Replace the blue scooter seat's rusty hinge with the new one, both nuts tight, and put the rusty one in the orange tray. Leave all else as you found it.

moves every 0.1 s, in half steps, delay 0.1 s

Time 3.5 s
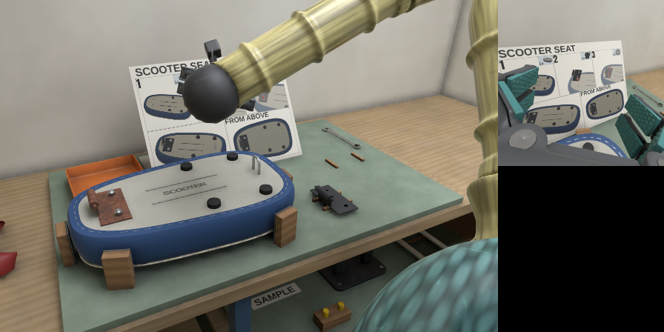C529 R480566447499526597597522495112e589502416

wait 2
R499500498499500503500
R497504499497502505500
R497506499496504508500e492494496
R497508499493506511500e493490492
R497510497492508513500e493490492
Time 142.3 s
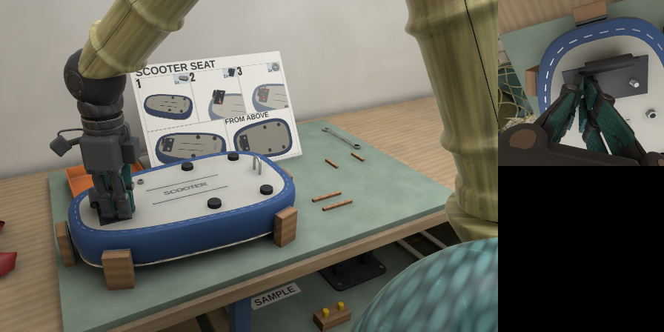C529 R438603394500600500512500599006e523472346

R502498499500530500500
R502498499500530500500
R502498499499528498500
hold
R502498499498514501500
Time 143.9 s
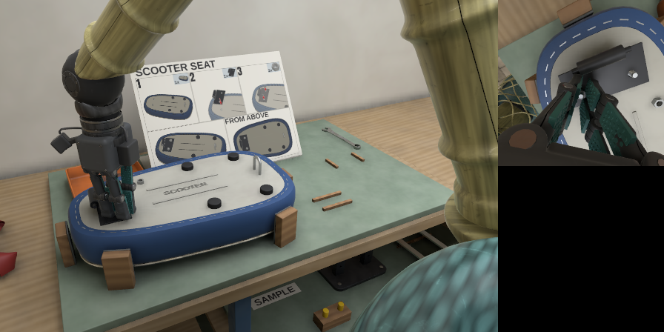C529 R438603394500600501524499597012e521473342

R502472499500444500500e539492546
R502458499500416500500e557490570
R503456501500400500500e564496584
R499464504500392500500e561506594
R500472506500390500500e556516599
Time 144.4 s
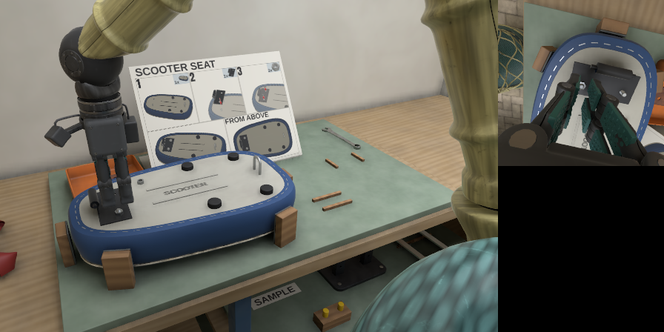C529 R438594394500600501446499584015e536472361

R502482512500390500500e549526604
R504492518500390500500e542534606
R503498522499390498500e537540606
R505498522499390498500e534546602
R504498520500390500500e534552596
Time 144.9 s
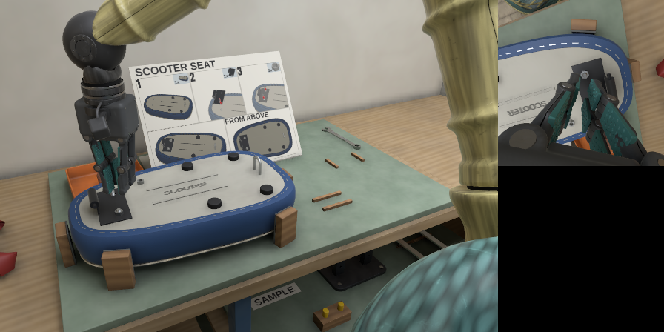C529 R439591399501600500400501494014e548481389

R504498520500390500500e532554589
R504498520500388500500e528556583
R504498520500388500500e524556578
R505500522500390500500e522558571
R505500522500390500500e519558563
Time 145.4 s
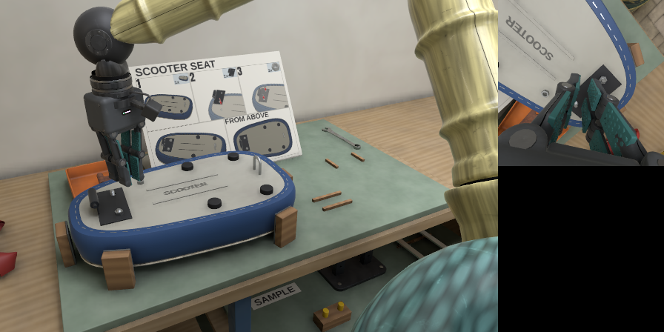C529 R441591404500600500457500410015e556497411

R504498520500392500500e515556558
R504496518502394499500e513552552
R504498518502394499500e511552547
R504500518500394500500e511550540
R504500520500396500500e510548537
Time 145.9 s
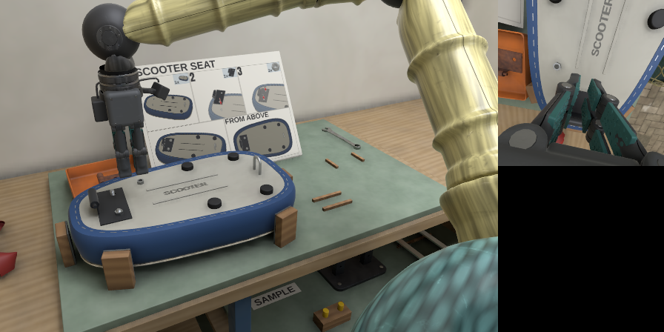C529 R442590410500600500554500416014e560512425

R506498517500398500500e510544535
R506498517500400500500e508542531
R504498518500400500500e507542527
R504498518500398500500e506540525
R504498520502398499500e506538523
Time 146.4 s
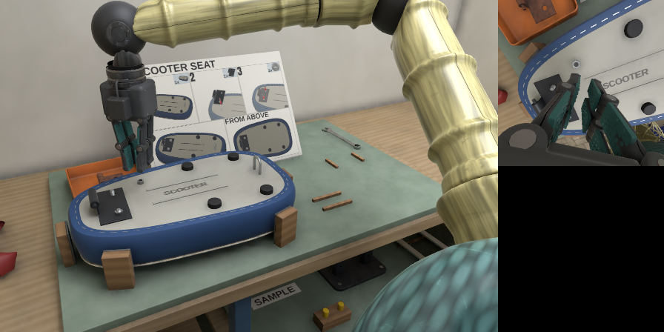C529 R443590415500600499600500498014e563523433

R504498518503400501500e505536522
R504500518500400500500e505536522
R504498518500398500500e504534520
R504498518500398500500e506532517
R504498518500402500500e505530515
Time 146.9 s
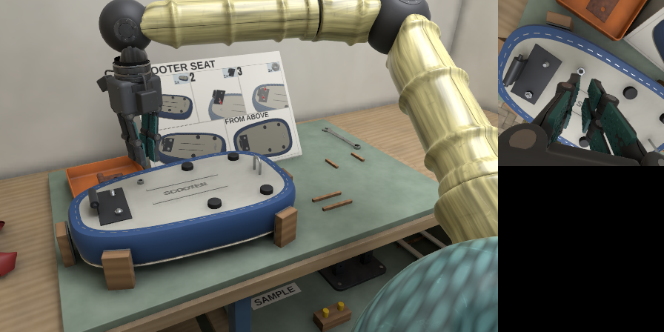C529 R445589420500600500559500581014e564533439

R503498516500410500500e504528513
R503498514500422500500e504524511
R503498509500438500500e503518508
R503500508502454499500e502512506
R501500502503476501500
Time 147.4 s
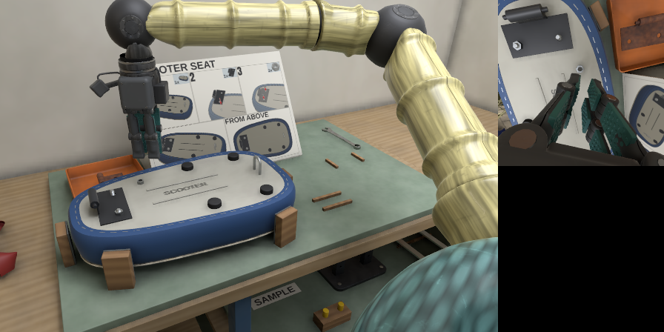C529 R446589424500600500495500600015e565539442

hold
R499500498500500500500
hold
R497500499499504498507
R490506495500520500500
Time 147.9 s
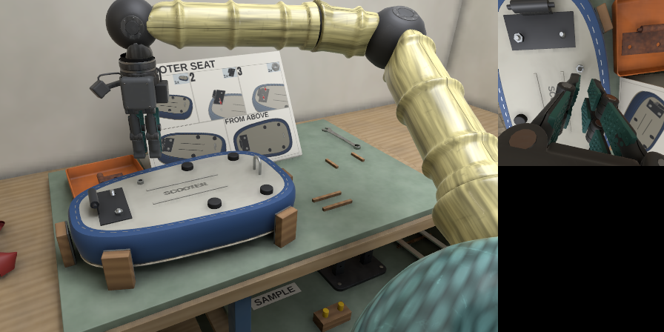C529 R446589424500600500493500600015e565539442

R482512489500538500500
R479516488500546500500
R479520488500544500500
R487528492500530500500e485506501
R494536496500516500500
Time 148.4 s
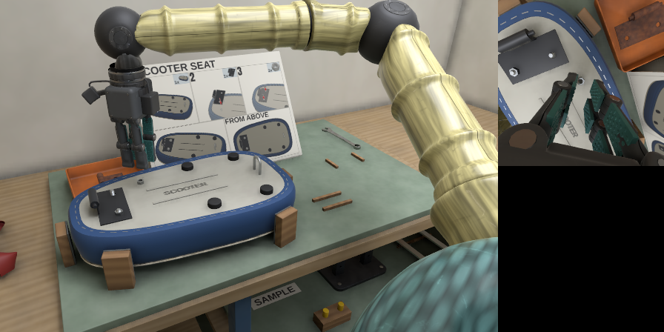C529 R441595421501600500528500596022e560537440

R497538499
R499532498
R499524498
R500518500
R500512500
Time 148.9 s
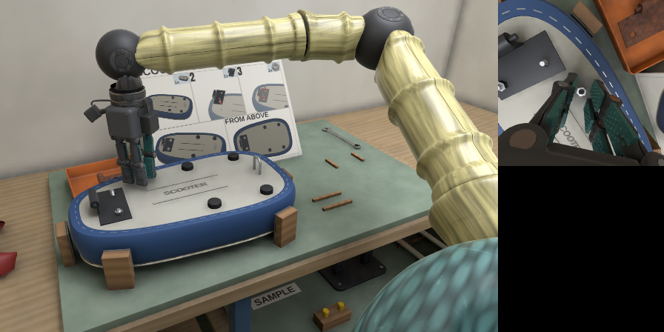C529 R441603421501600500531500595022e560540442

R500506500
hold
hold
R500504500500500500478
hold
R500502500
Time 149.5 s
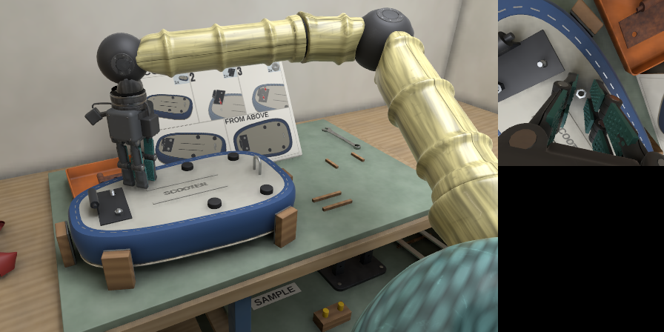C529 R441604421500600499531500595009e560540442

hold
hold
R499492498
R499484498
R500474500
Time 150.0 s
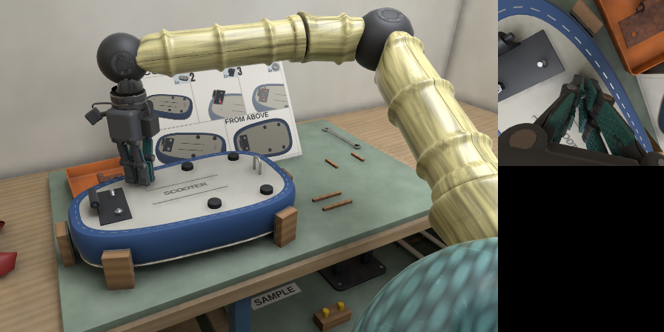C529 R441602421500600500531500595006e560539441

R497470499500498500500e499494498
R492466488500492500500e491494497
R482470479500482500500
R472482467500470500500
R465494459500462500500
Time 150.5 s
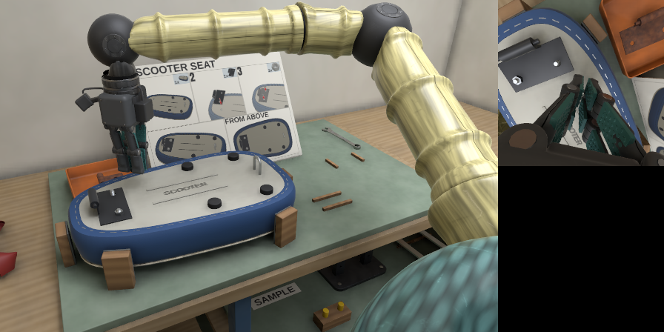C529 R436595416500600499514501599006e556537440

R466502461500464500500
R472502467500470500500
R482508477501478502500e477512499
R489514485501488502500e486514503
R494520496500494500500
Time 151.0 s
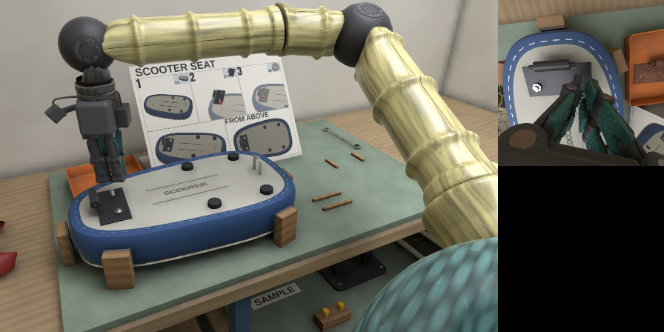C529 R430597409500600500493500600006e548538439

R497516499
R499512498
R502508499
hold
R500500500
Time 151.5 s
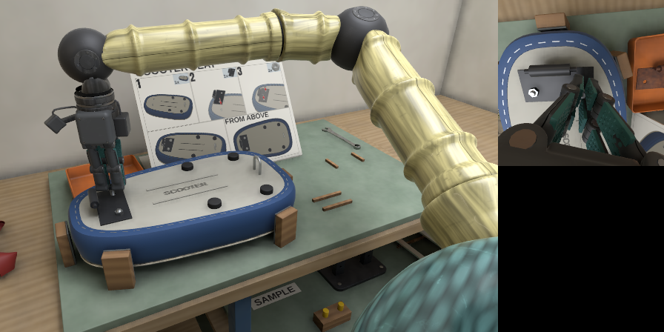C529 R430600409500600500492500600006e547539439

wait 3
R499504498
R499508498
R500508500
R500508500
R500508500
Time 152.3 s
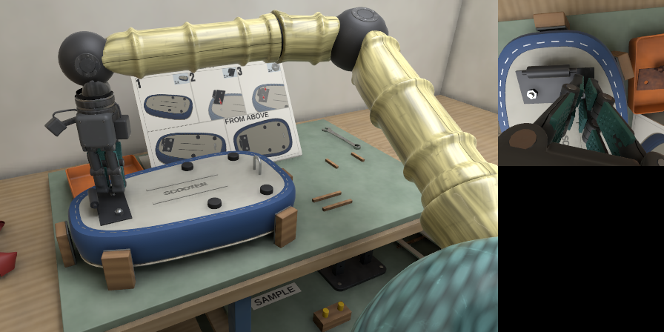C529 R430601409500600500492500600006e547540439

R500508500
R500500500
hold
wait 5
R500500500500508500500
R500500500500546500500
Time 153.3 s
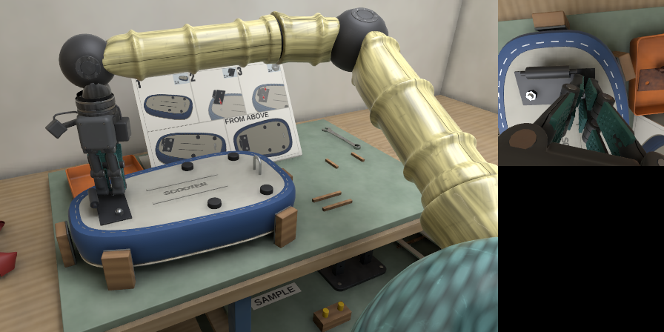C529 R430602409500600500492500600006e547539439

R500500500500584500500e503476491
R500500500500602500500
R500500500500606500500e504470486
R500500500500606500500
R500500500499604498500e499470484
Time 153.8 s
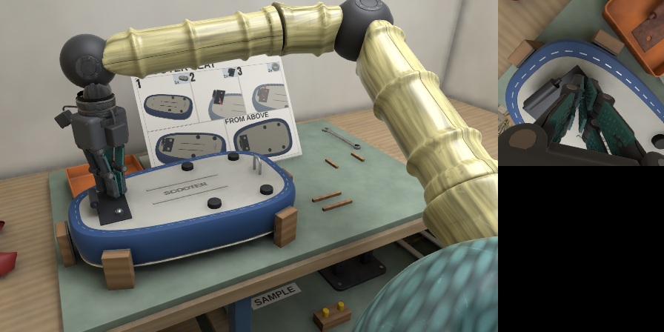C529 R430602409500600500569500573006e548531436

R500500500499604498500
R500500500500606500500e500466481
R500500500500606500500
R501500502499604498500e499464477
R501500502499604498500
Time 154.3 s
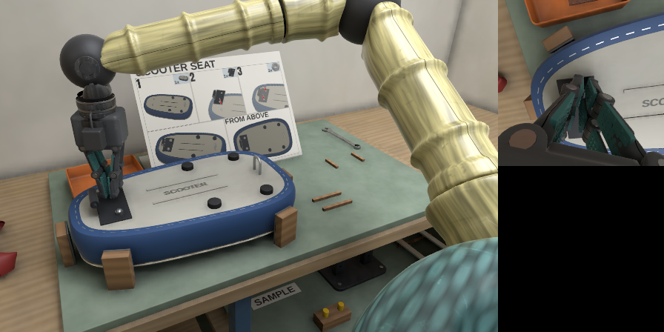C529 R430602409500600500598500481006e547522430

R501500502500604500500e497462473
R500500500500606500500
R500500500499608498500e494458468
R500500500499610498500
R500500500499610498500e491454461
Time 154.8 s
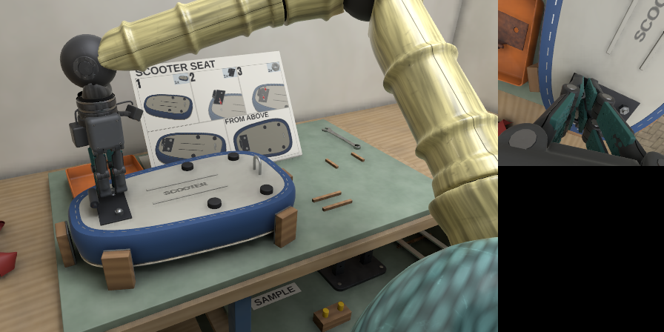C529 R430602409500600500536500407006e546510422

R500502500499610498500
R501502502499610498500e488452451
R500502500499610498500
R500502500499610498500e484452444
R500502500499610498500
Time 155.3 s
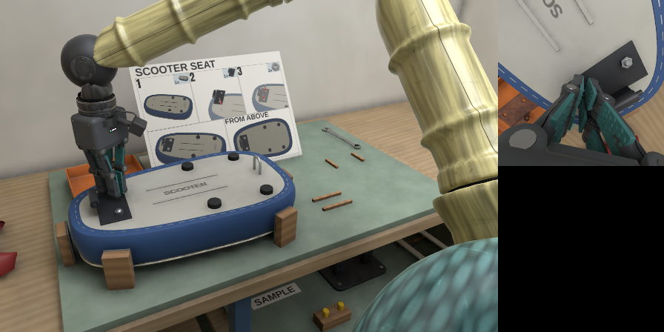C529 R430602410500600499436499423006e542497408

R500502500499610498500e476454434
R500502500499610498500
R500502500499610498500e469458426
R500502500499610498500
R501504502499610496500e461466420
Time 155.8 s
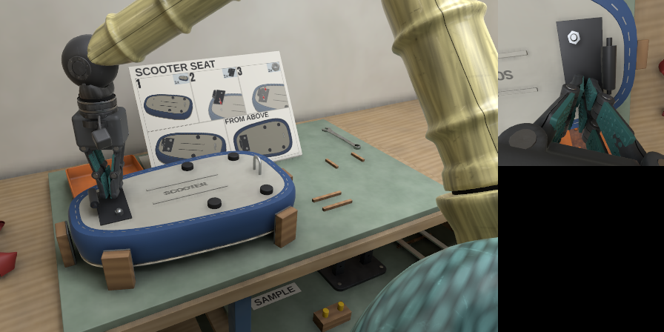C529 R430602410499600499404499528006e535485389

R501504502499610496500
R501504502501610497500e457474415
R501504502501610497500
R501504502499610498500
R501504502501610497500e447490410
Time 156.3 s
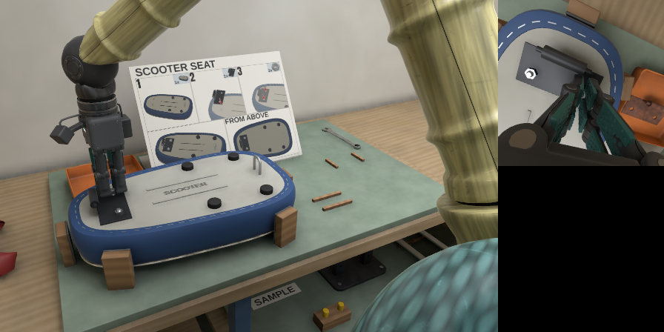C529 R430602410499600499467500594006e523479366

R501504502501608496500
R501504502499588498500
R501504502501544497500
R501504502501512497500
hold
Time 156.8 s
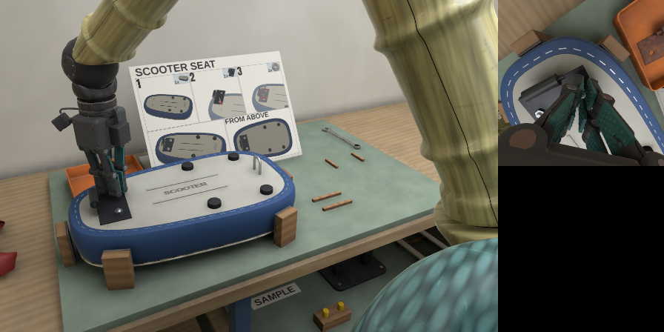C529 R430602410499600500538500593006e514478352

hold
R502504499500494500510
R502496499500482500509e497500492
R502490499501462497500
R501490497502426499500
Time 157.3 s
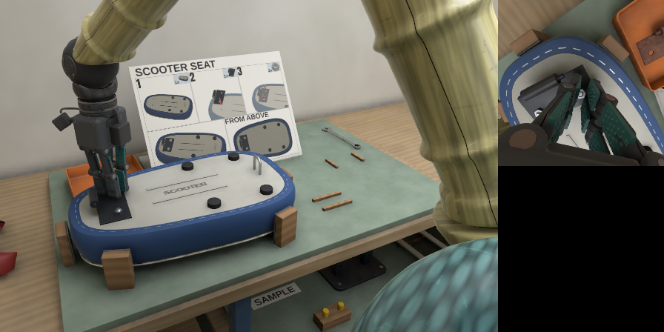C529 R430601411499600500530500595015e514478352

R504494499500396500500
R505500503500384500500
R500500500500382500500e553512594
R499498496501384502500
R500500500501384502500e547524596
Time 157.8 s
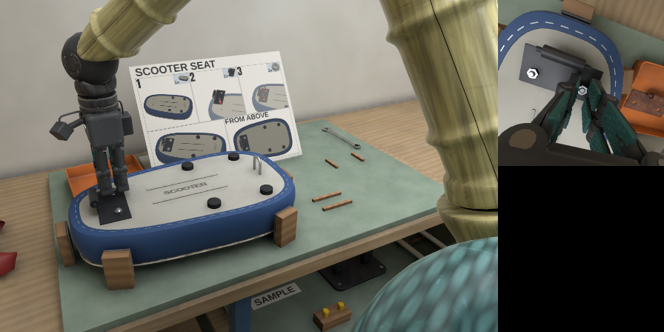C529 R431600410500600500436500576015e528480374

R500500500500382500500
R498500501500382500500e539536590
R497500499501384502500e537542587
R499500498501384502500
R502498499502384499500e528548577
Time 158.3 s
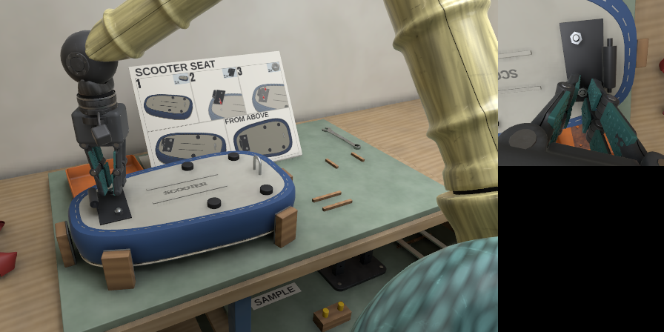C529 R431600410500600500403500475015e539490397

R499500498502384499500
R500500500500382500500e521554569
R500500500500382500500
R500500500500386500500e515552558
R499500498500388500500
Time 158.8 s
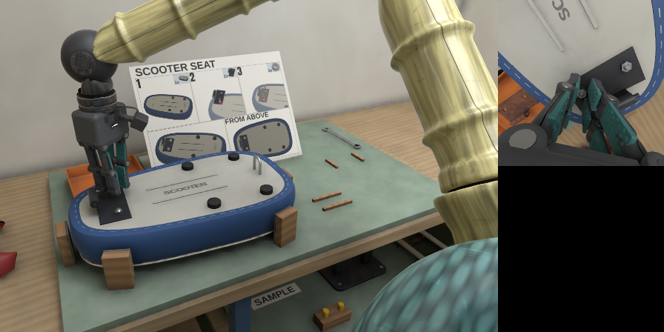C529 R431600410500600500480500402015e545504415

R499500498500390500500e511550547
R499500498500390500500
R500500500501390502500e507548540
R499500498501392502500
R499502498500394500500e502542531
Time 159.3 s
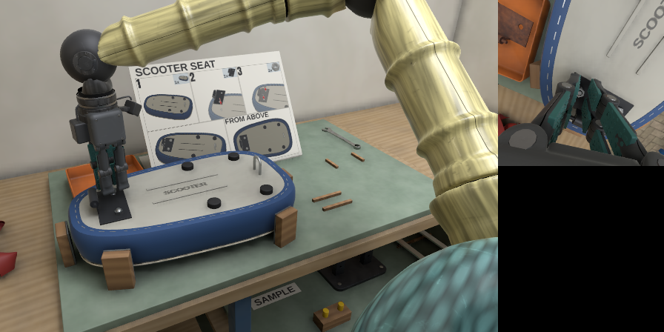C529 R431600410500600500576500435015e548516427

R497502497502394499500
R495504497502406499500e497536522
R497510499500432500500
R499514498500462500500
R499506498500484500500
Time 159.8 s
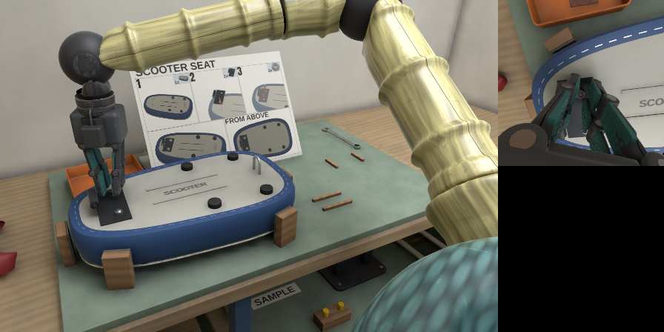C529 R430602410500600500599500510015e547525432

hold
hold
hold
R500500500500500500485
hold
hold
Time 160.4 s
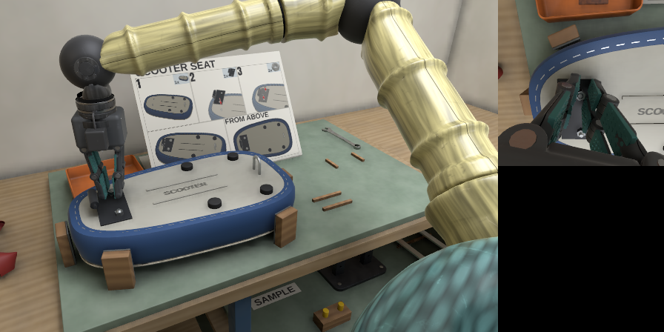C529 R430602409500600500599500514013e547525432

hold
R499500498500520500500
R499500498500562500500e501482489
R499500498500594500500
R499500498498606501500e498462475
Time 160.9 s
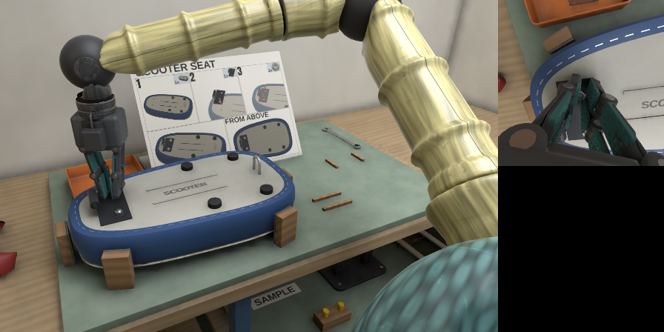C529 R430602409500600500599500483012e547521429

R497500499500608500500
R498500501500608500500e494458468
R496500501500608500500
R498500501500608500500e491456461
R497502499500608500500
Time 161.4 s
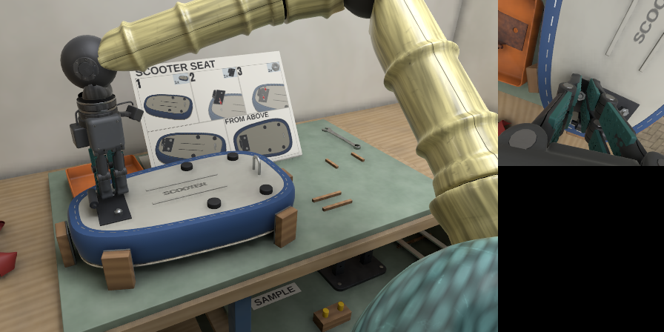C529 R430602410500600500536500407012e546509420

R498502501500610500500e487452454
R498502501499614498500
R498502501499614498500e482452445
R499502503500614500500
R499502503500614500500
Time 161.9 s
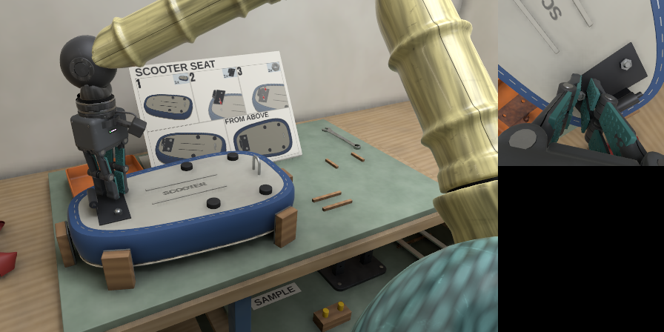C529 R430602409500600499436500423012e541496406

R499502503499614498500e472452429
R499502504501614497500
R501502504501614497500e466458418
R501504504501614497500
R501504504501616497500e458466413
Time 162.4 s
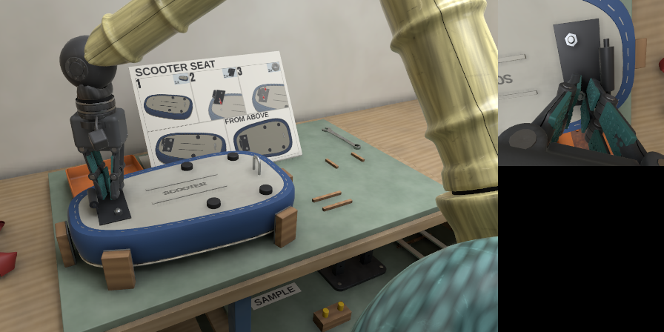C529 R430602409499600499402499521012e533484386

R501504504501616496500
R503504503501616496500
R503504503501614497500e449482405
R505504503501614497500
R505504503499614498500e446496408
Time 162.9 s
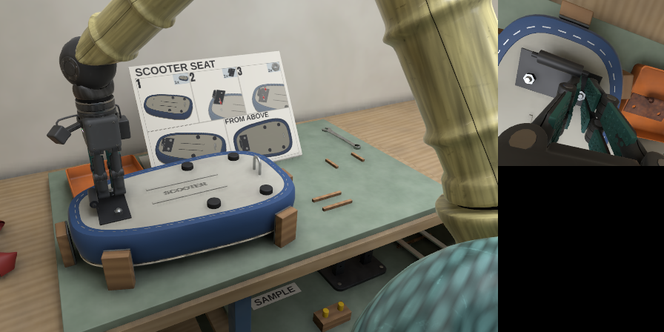C529 R430602410499600500474500596012e520478362

R500504500499610496500
R500504500501572496500
R500504500501526497500
R501504502502504499500
Re501500504
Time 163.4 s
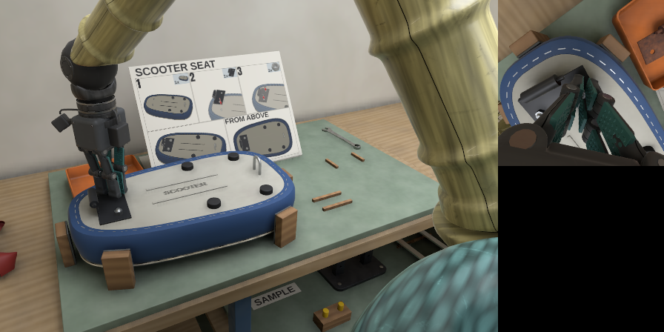C529 R430602410500600499538501592006e512479349

hold
hold
R500496500500482500510
R500488500500460500509
R503488501500426500500
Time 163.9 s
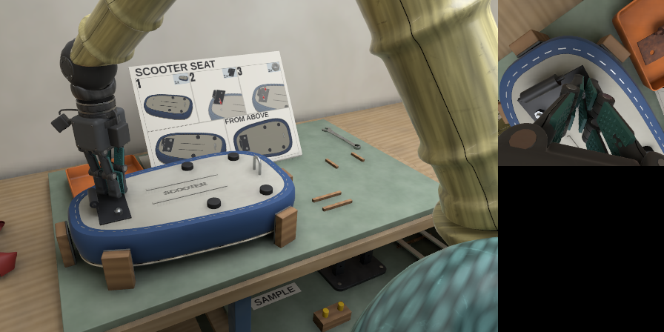C529 R430602410500600500529500596014e514478353

R504494499502398499500e552498580
R502500499501386502500
R502500499501382502500
R501500497500382500500e547520592
R499500498500382500500
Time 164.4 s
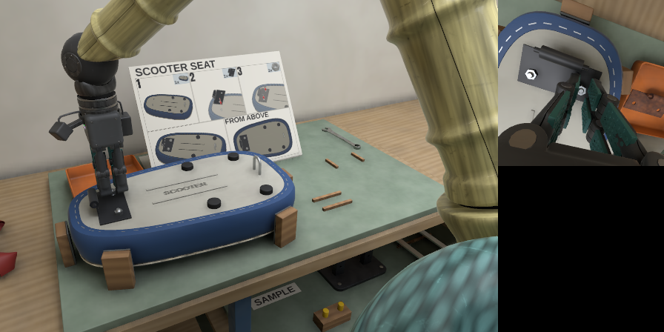C529 R431601410500600500436500577015e529480376

R501500502501384502500e544532593
R500500500500384500500
R499498498500382500500e535542585
R499500498500382500500
R500500500501384502500e530550577
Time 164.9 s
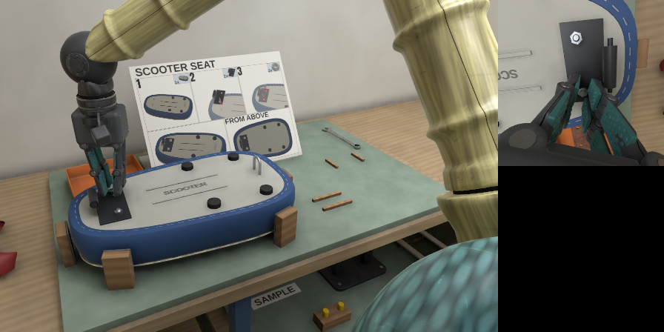C529 R430600410500600500403500475015e539490399

R499500498501384502500
R499500498500384500500e521554569
R499500498502384499500
R500500500500386500500e515552556
R501500497500388500500
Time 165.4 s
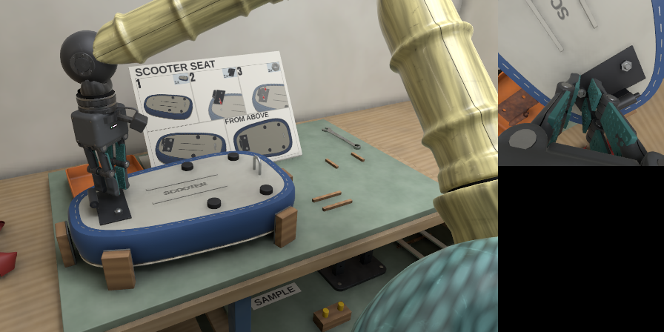C529 R430600410500600500480500402015e545504416

R500502500501388502500e511550547
R499500498501388502500
R500500500502390499500e506548538
R500500500502392499500
R497500499500394500500e501542529
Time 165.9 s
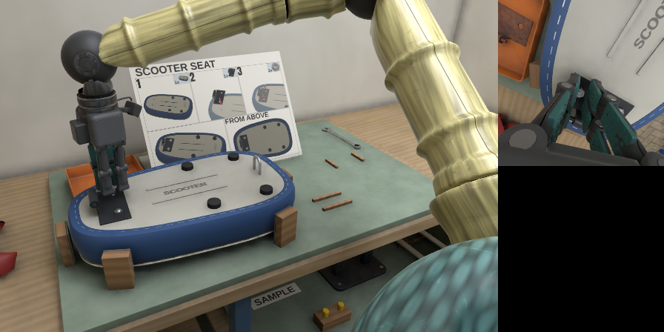C529 R430600410500600500576500435015e548517427

R497500497500394500500
R497504497500406500500e497536524
R497510497500434500500
R499514498500462500500
R499508498501484502500
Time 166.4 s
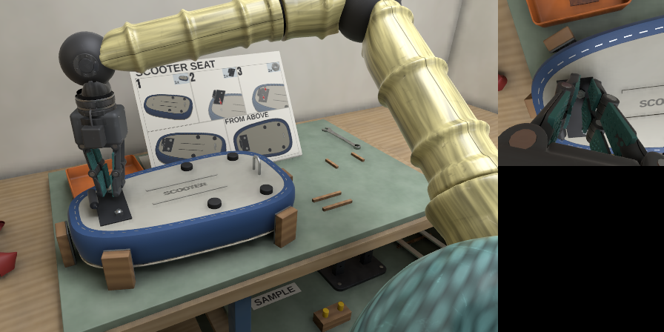C529 R430602409500600500600500510015e547525432

hold
R502500499500500500500
hold
R499500498500500500485
hold
